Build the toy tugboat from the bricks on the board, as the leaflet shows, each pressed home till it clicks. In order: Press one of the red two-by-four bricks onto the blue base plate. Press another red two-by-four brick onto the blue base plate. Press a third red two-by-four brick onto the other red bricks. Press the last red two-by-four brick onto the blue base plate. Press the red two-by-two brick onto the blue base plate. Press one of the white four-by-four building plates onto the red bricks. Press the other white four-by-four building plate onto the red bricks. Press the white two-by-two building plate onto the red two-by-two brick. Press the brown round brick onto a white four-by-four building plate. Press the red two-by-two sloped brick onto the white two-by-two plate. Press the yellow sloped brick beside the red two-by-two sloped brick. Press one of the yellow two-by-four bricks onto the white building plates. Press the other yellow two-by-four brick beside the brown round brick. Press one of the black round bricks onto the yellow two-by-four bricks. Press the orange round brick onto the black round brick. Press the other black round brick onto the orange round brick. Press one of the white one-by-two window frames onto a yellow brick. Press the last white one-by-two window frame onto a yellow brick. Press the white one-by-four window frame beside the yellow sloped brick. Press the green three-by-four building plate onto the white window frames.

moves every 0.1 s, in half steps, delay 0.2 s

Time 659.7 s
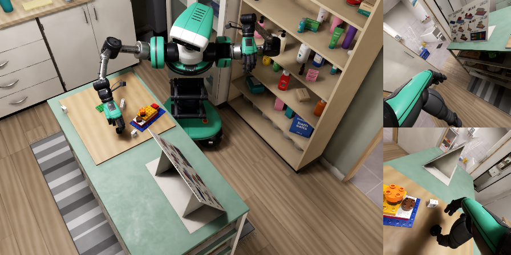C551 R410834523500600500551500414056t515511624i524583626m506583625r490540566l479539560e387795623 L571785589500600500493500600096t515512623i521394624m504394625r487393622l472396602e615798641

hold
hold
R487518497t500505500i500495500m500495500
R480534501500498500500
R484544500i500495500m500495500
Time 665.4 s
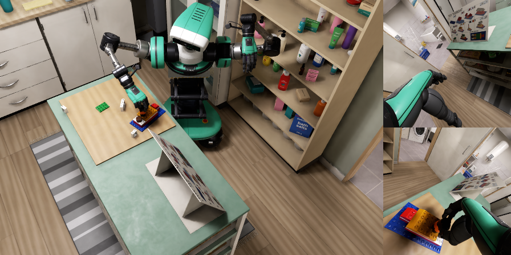C551 R439824544503600498576497436024t514525624i524563626m505564625r490543556l478542551e383793632 L571785589500600500493500600096t515512623i521394624m504394625r487393622l472396602e615798641

R498506492
R500506492502502499500
R500506494
R499508496t504523494
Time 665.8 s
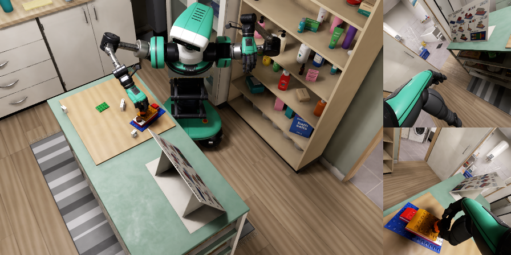C551 R439824543502600498576497435024t514525624i524563626m505564625r490543556l478542551e383793632 L571785589500600500493500600096t515512623i521394624m504394625r487393622l472396602e615798641

R497508497
R495510495
R496514495
R498520494500500500500
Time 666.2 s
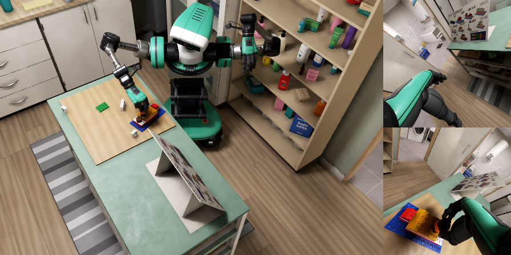C551 R439824543503600498576497435024t514525624i524563626m505564625r490543556l478542551e383793632 L571785589500600500493500600096t515512623i521394624m504394625r487393622l472396602e615798641

R498524494
R498526494
R496524495
R496524495
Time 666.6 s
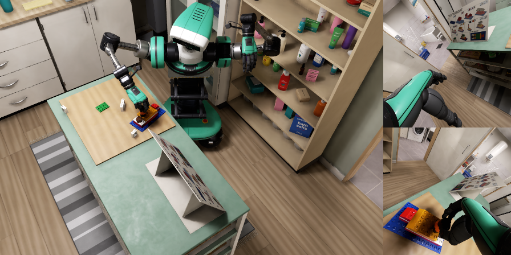C551 R439825543503600497576496435024t514524624i524562625m505564625r490543556l478542551e383793632 L571785589500600500493500600096t515512623i521394624m504394625r487393622l472396602e615798641

hold
Rt503524493
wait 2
R496512495t501512497i499494498m500495498
R496502495t501500500i500499500m500499500
R498502494t500499500i500501500m500501500
R498502494t500499500i500502500m500501500
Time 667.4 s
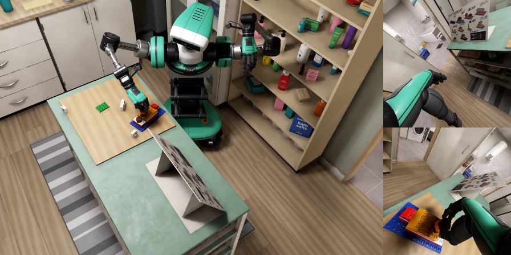C551 R439825543502600498576497435024t514525624i524563625m505564625r490543556l478542551e383793632 L572785589500600500493500600096t515512623i521394624m504394625r487393622l472396602e615798641

R497500497t500499500i500502500m500502500
R496494495t500498500i500503500m500503500
R498478494t500492500i500511500m500511500r500498504l500499503
R499462496t500488500i500516500m500515500
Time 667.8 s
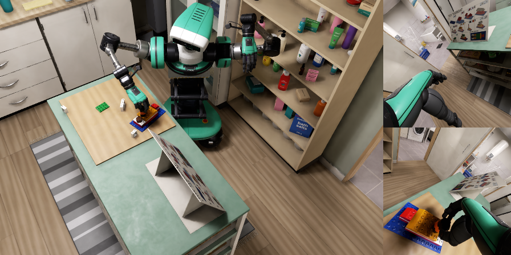C551 R439824543502600498576497435029t514522624i524565626m505566625r490543556l478542551e383793631 L571785589500600500493500600096t515512623i521394624m504394625r487393622l472396602e615798641

R499460498t501489500i499515500m501514500r500498507l501498506
R499468496t501495500l500499503
R498484494l500500503
Rr500500502l500500502
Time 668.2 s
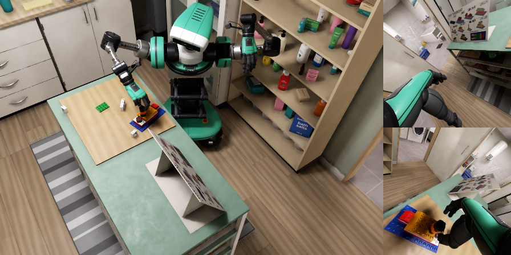C551 R439817543502600498576497435054t514511624i524580626m506580626r490541560l478540554e385790631 L571785589500600500493500600096t515512623i521394624m504394625r487393622l472396602e615798641

Rr500500502
hold
Rr500500502l501500501
Rt500498500i500504500m499495498
Rt500491501i497511501m499481489
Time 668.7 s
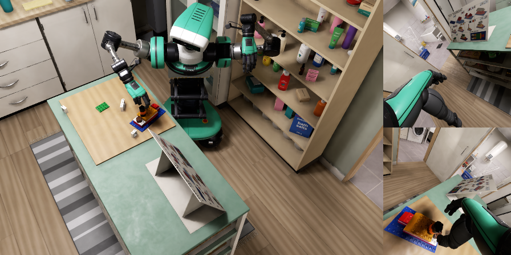C551 R439815543502600498576497435058t515510624i523583626m506583625r490541565l478540558e386789631 L571785589500600500493500600096t515512623i521394624m504394625r487393622l472396602e615798641

Rt500483500i495514500m499464468l500499501
Rt500481499i494517498m500467460
Rt500486498i494512497m501482463
hold
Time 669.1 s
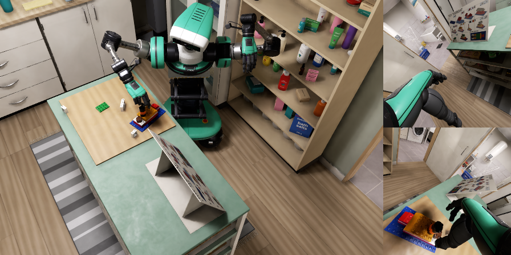C551 R439815543502600498576497435062t515498625i520596626m505554604r490541566l479539559e386789631 L571785589500600500493500600096t515512623i521394624m504394625r487393622l472396602e615798641

hold
Rm500500497
R493504498502504499500t500502501i500497501
R467504501501524498500t500508501i500492501e495486535
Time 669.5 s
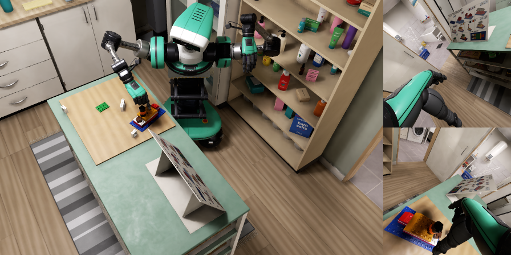C551 R439815543502600498576497435071t515488623i515604624m506544576r490541566l479539560e386789631 L571785589500600500493500600096t515512623i521394624m504394625r487393622l472396602e615798641

R439506504501546496500t500514502i500488501
R417506508501562496500t500514501i500491500
R407508509501570496500
R403508508501572496500i500494499
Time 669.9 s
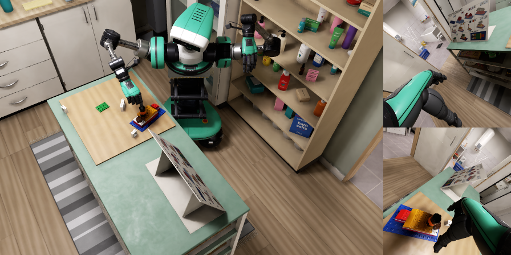C551 R430815544504600498558496419056t515497624i515592627m506544574r490541566l479539560e383790636 L571785589500600500493500600096t515512623i521394624m504394625r487393622l472396602e615798641

R403508508501574496500t500502498i500497499
R403508508503574495500i500496500e501484556
R403508510503574495500t500504500i500497500
R403508510503574497500t500505500
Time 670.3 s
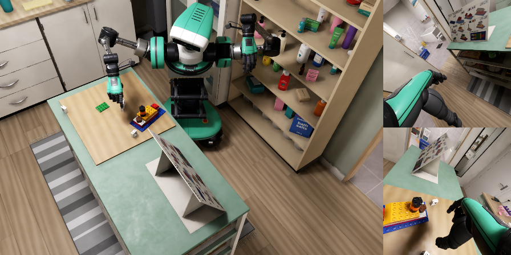C551 R413816547507600496515495401046t515504625i515586625m506544574r490541566l479539560e378795648 L571785589500600500493500600096t515512623i521394624m504394625r487393622l472396602e615798641

R403508510503576497500t500505500i500495500r500500499
R403508510501576498500t500501500i500499500r499500500
R405508509499574498500t500503500i500496500e534448526
R405508509499574498500t500501500i500501500e536446519
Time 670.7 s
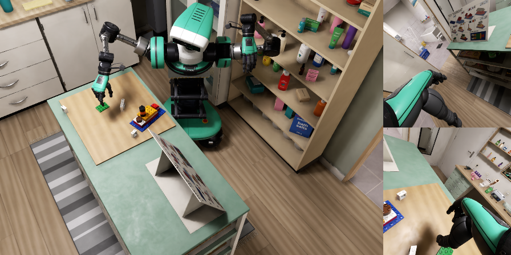C551 R390818550508599493454498411038t515510624i515582625m506544574r490541566l479539560e379791655 L571785589500600500493500600096t515512623i521394624m504394625r487393622l472396602e615798641

R405508509498574499500t500501500e536450509
R407508509496574499500t500499500e535454501
R407508509496576499500
R407508509496574501500e525474479
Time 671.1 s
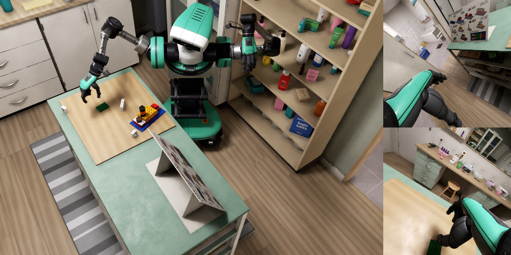C551 R370819553505599487414498449037t515511624i515582625m506544574r490540566l478539560e384784656 L571785589500600500493500600096t515512623i521394624m504394625r487393622l472396602e615798641

R408508506496574501500e515486471
R408508505496574499500e518486460
R410508504496574499500
R414514503496574499500
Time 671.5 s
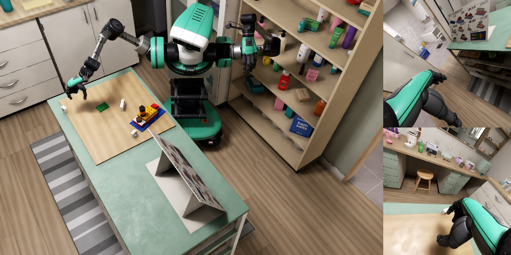C551 R350821556498598483400498502038t515510624i515583625m506544574r490540566l478539560e386782648 L571785589500600500493500600096t515512623i521394624m504394625r487393622l472396602e615798641

R421520499496570499500
R436536495498552499500
R455550494500530500500
R475554492500512500500
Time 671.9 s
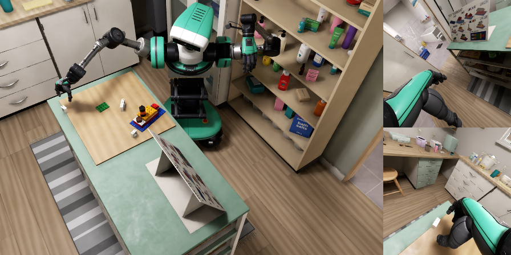C551 R332824559489598483415500553038t515510624i515583625m506544574r490540566l478539560e389784631 L571785589500600500493500600096t515512623i521394624m504394625r487393622l472396602e615798641

R490550492
R496532493500500500500
hold
R495504491
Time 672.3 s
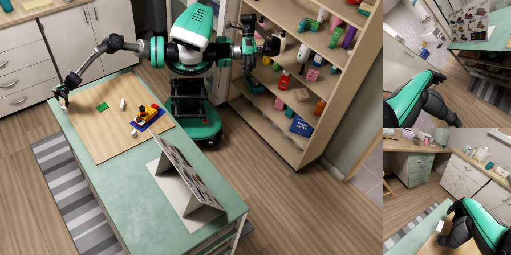C551 R328834559488598484420500560038t515510624i515583625m506544574r490540566l478539560e388790626 L571785589500600500493500600096t515512623i521394624m504394625r487393622l472396602e615798641

hold
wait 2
R495526491t500505500i500495500
R493546489500502500500
R491550490t500505500i500495500e500484521
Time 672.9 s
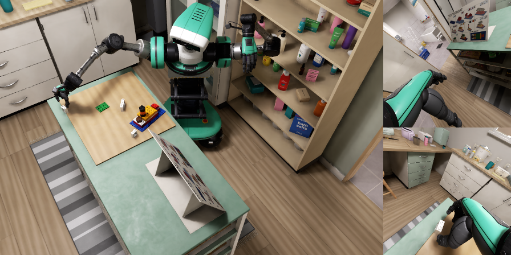C551 R328834559488598483420500560038t515510624i515583625m506544574r490540566l478539560e388790626 L571785589500600500493500600096t515512623i521394624m504394625r487393622l472396602e615798641

R495542489t500504500i500495500
R497526490t500504500i500495500
Rt500504500i500495500
Rt500504500i500495500
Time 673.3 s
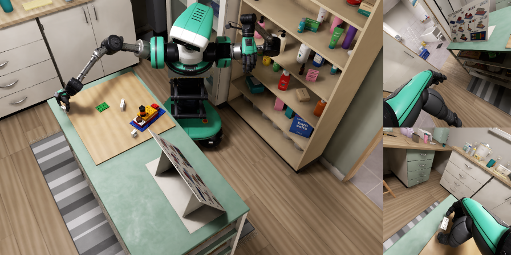C551 R327843559487598483421500561030t515516624i515577625m506544574r490540566l478539560e387792626 L571785589501600500493500600096t515512623i521394624m504394625r487393622l472396602e615798641

Rt500504500i500495500
Rt500504500i500495500
Rt500504500i500494500
Rt500505500i500494500
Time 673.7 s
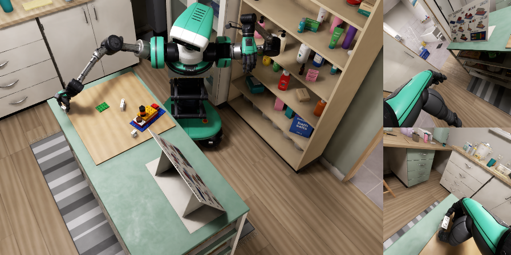C551 R327844559487598483421500561022t515520624i515571626m506544574r490540566l478539560e387792626 L571785589500600500493500600096t515512623i521394624m504394625r487393622l472396602e615798641

Rt500505500i500494500
Rt500505499i500495499
Rt501513497i502487496m500500497r500500497l501501498
Rt501520494i503480493
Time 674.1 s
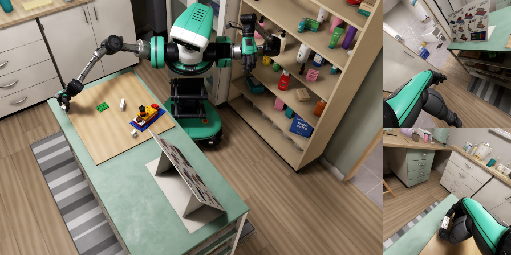C551 R327844559487598483421500561017t515524625i515567626m506544574r490540566l478539560e387792626 L571785589500600500493500600096t515512623i521394624m504394625r487393622l472396602e615798641

Rt502521493i503479492m500500497l501500497
Rt502523493i503478492m500500497r500500497l501500498
Rm500500497l501500498
Rm500500497r500500497l500500498
Rm500500497r500500497l500500498
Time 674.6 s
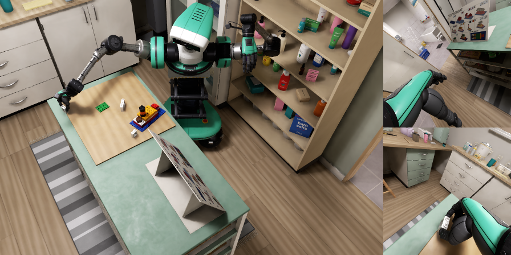C551 R327844559487598483421500561015t515524624i515565625m506544571r490540563l479539557e387792626 L571785589500600500493500600096t515512623i521394624m504394625r487393622l472396602e615798641

hold
R495498491m500500497r500501497l500501498
R495474491
R497448490m500500497r500501498l500501498
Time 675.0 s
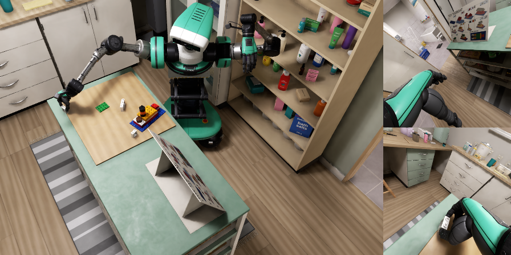C551 R327844559487598483421500561015t515524624i515565625m506544567r490540559l479540554e387792626 L571785589500600500493500600096t515512623i521394624m504394625r487393622l472396602e615798641

R497424490
R500414492500498500500
R512414492500494500500m500501499r500501499l500501499
R533422493500488500500
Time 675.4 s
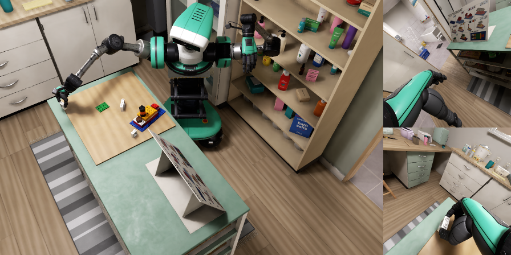C551 R327834559487598483421500561015t515524624i515565625m506544564r490541557l478541552e389790625 L571785589500600500493500600096t515512623i521394624m504394625r487393622l472396602e615798641

R567448494502472499500
R596474494502458499500e493452604
R612488494501452498500
R616494493501450498500
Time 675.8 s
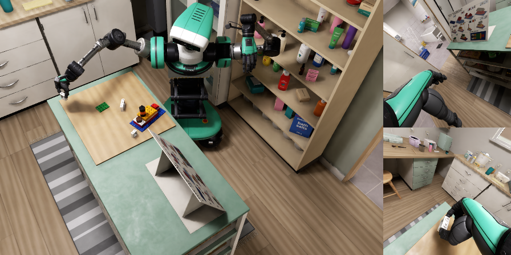C551 R336817559489598482414500551016t515524624i515565625m506545563r490542556l478542551e391783630 L571785589501600500493500600096t515512623i521394624m504394625r487393622l472396602e615798641

R616496493502450499500
R616496493499450498500
R618496492501450498500
R618496491501452498500e509484541
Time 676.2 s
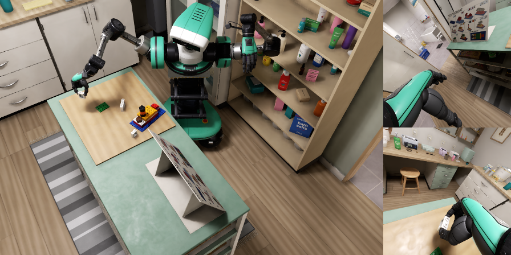C551 R361814558496598480401499517016t515524624i515565625m506545563r490542556l478542551e389779646 L571785589500600500493500600096t515512623i521394624m504394625r487393622l472396602e615798641

R618498491501452498500e513484532
R618496491501450498500e511486524
R618496492501450498500e511486516
R618496492501450498500e513484509
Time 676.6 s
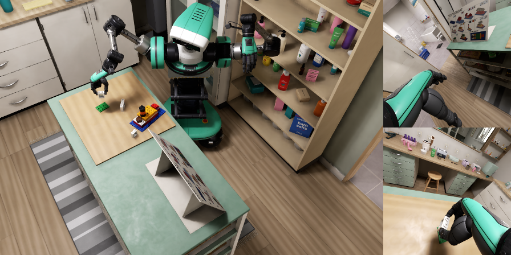C551 R388812557503598480402499481016t515524624i515565625m506545563r490542556l478542551e388778652 L571785589501600500493500600096t515512623i521394624m504394625r487393622l472396602e615798641

R618498492501450496500e517482502
R618496491501450496500
R615496489501452498500
R608500491501454498500e521484480
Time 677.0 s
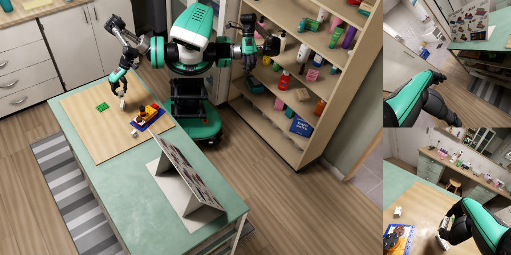C551 R414810556510598483415500447016t515524624i515565625m506545563r490542556l478542551e389777652 L571785589501600500493500600096t515512623i521394624m504394625r487393622l472396602e615798641

R577514493499466498500e507498479
R542526495499480496500e503500487
R517520495e507492496
R503508495
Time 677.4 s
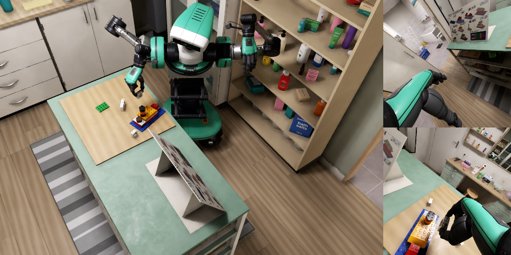C551 R436810555515598487435499424016t515524624i515565625m506545563r490542556l478542551e391777647 L572785589500600500493500600096t515512623i521394624m504394625r487393622l472396602e615798641

hold
hold
hold
R497504497
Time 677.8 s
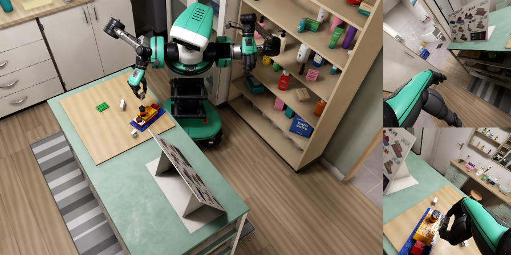C551 R438812555517598487438500421016t515524624i515565625m506545563r490542556l478542551e390778646 L571785589500600500493500600096t515512623i521394624m504394625r487393622l472396602e615797641

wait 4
R498502499
hold
hold
hold
R497514490502500499500
R498526486
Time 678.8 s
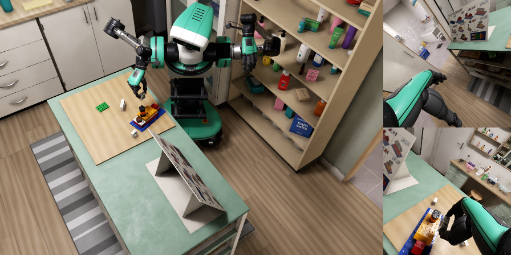C551 R438812555517598487438500421016t515524624i515565625m506545563r490542556l478542551e389778646 L571785589500600500493500600096t515512623i521394624m504394625r487393622l472396602e615798641

R499534488
R498536494500502500500
R499538498
R498538499
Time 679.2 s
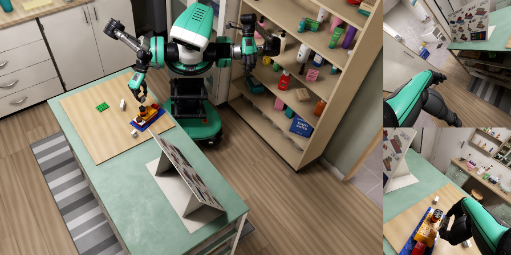C551 R438817553517598488438501421016t515524624i515565625m506545563r490542556l478542551e390778645 L571785589500600500493500600096t515512623i521394624m504394625r487393622l472396602e615798641

R497540497
R497538497
R497532497
R499526496
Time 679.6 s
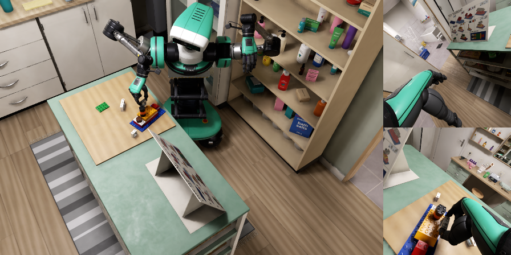C551 R439825554517598488437501422016t515524624i515565625m506545563r490542556l478542551e388780644 L571785589500600500493500600096t515512623i521394624m504394625r487393622l472396602e615798641

R499520496
R498516499
R498510499
hold
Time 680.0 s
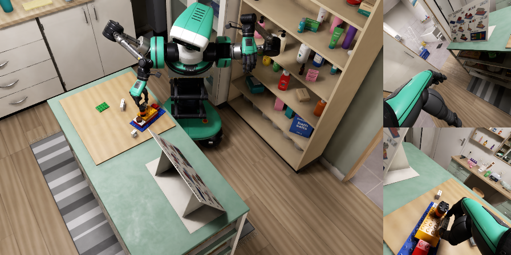C551 R439830553517598488437501422016t515524624i515565625m506545563r490542556l478542551e388781643 L571785589500600500493500600096t515512623i521394624m504394625r487393622l472396602e615798641

hold
hold
hold
R496506493500498500500
R495506491500496500500
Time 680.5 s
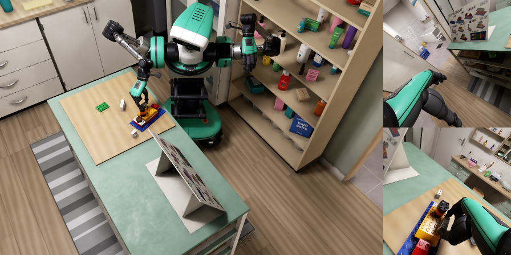C551 R439830554517598488438501422016t515524624i515565625m506545563r490542556l478542551e388781643 L571785589500600500493500600096t515512623i521394624m504394625r487393622l472396602e615798641

R496506495t501523494r500501499
R499506498
R498506499
R496506499
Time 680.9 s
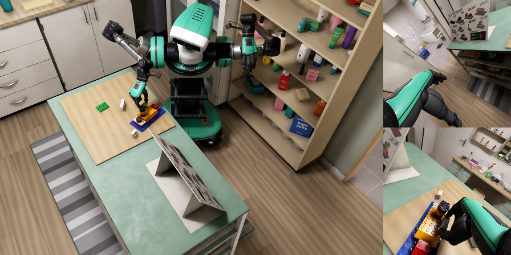C551 R438830553517598488439501421016t515524624i515565625m506545563r490543556l478542551e387781643 L571785589500600500493500600096t515512623i521394624m504394625r487393622l472396602e615798641

R495510497
R496514495
R498518494
R497516497
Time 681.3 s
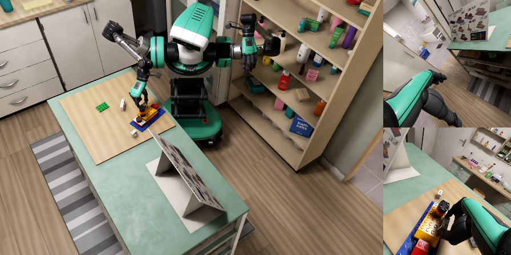C551 R438831553517598488439501421016t515524624i515565625m506545563r490543556l478542551e387782643 L571785589500600500493500600096t515512623i521394624m504394625r487393622l472396602e615798641

R497516497
hold
hold
R497516497502500499500
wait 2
R497508497t501512497i502489497
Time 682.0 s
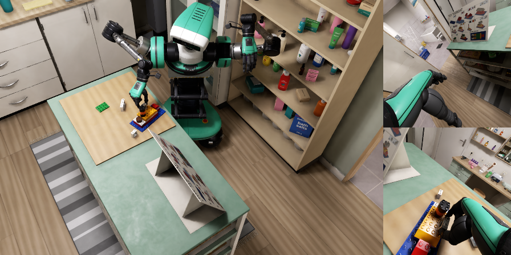C551 R438831553517598487439500421015t515524624i515565625m506545563r490543556l478542551e387782643 L572785589500600500493500600096t515512623i521394624m504394625r487393622l472396602e615798641

R497502497t500499500i500499500
R499500496i500501500
Rt500499500i500501500
R497500497t500499500i500502500
R497494497t500498500i500502500
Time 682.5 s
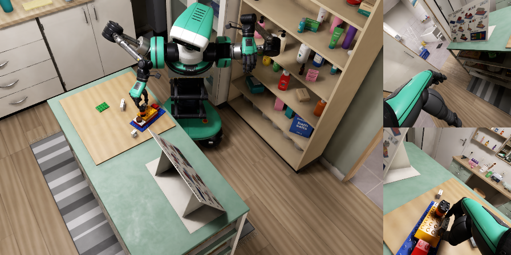C551 R438831553517598488439501421018t515522624i515566626m506545563r490543556l478542551e387782643 L571785589500600500493500600096t515512623i521394624m504394625r487393622l472396602e615798641

R497478497t500492500i500510500m500499504r500499504l501498502
R499462496t500487500i500514500m500499506r500499503l501498503
R499448498t500490500i500513500m500500506r500498507l501498506
R498442499m500500506r500499504
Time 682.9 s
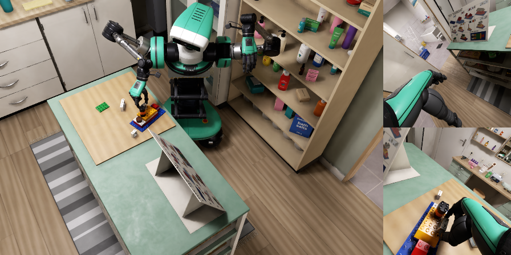C551 R438828553517598488439501421023t515520624i515570626m506545563r490543556l478541551e387781643 L571785589500600500493500600096t515512623i521394624m504394625r487393622l472396602e615797641

R497450497t500499500m500500505
R499468496m500499504r500500502l500500502
R499486496l500500502
Rm500500501r500500502
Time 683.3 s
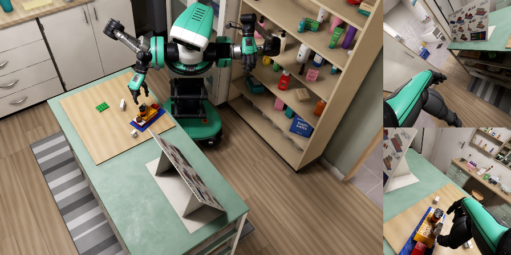C551 R438817553517598488439501421039t515510624i515583626m506544572r490541562l479539557e389779644 L571785589500600500493500600096t515512623i521394624m504394625r487393622l472396602e615797641

Rm500500501r500500502
Rl500500501
hold
B505503500
B512507500
